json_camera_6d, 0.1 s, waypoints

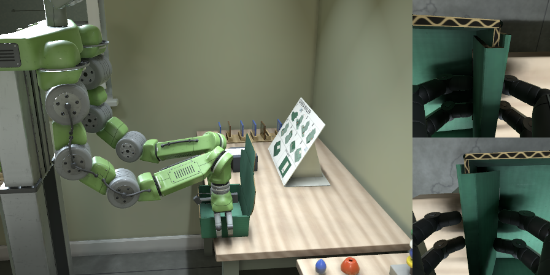R 58 311 1479, 8 94 33, -5 -33 94, 42, tips 18 -30 133, 18 28 134, -18 22 128, -18 -28 134. L 46 243 1706, 8 88 46, -6 -46 89, 6, tips 18 7 124, 18 -16 124, -18 -16 125, -18 5 128. Base. Camera 1599, -2 -94 -34
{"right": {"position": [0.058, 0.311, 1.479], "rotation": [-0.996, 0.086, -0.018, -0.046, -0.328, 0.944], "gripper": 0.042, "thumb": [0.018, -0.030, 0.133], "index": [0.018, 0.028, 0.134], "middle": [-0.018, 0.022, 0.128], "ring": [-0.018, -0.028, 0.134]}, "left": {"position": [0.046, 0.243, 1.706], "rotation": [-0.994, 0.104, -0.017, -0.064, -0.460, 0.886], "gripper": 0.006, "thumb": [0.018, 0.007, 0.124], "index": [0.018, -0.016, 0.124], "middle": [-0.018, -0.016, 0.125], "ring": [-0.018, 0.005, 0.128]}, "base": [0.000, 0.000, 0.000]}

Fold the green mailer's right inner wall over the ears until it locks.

{"right": {"position": [0.059, 0.316, 1.479], "rotation": [-0.997, 0.080, -0.021, -0.046, -0.313, 0.949], "gripper": 0.037, "thumb": [0.018, -0.027, 0.131], "index": [0.018, 0.025, 0.131], "middle": [-0.018, 0.016, 0.127], "ring": [-0.018, -0.025, 0.131]}, "left": {"position": [0.042, 0.256, 1.711], "rotation": [-0.996, 0.082, -0.023, -0.059, -0.467, 0.882], "gripper": 0.000, "thumb": [0.018, 0.004, 0.124], "index": [0.018, -0.008, 0.123], "middle": [-0.018, -0.002, 0.121], "ring": [-0.018, -0.016, 0.116]}, "base": [0.000, 0.000, 0.000]}
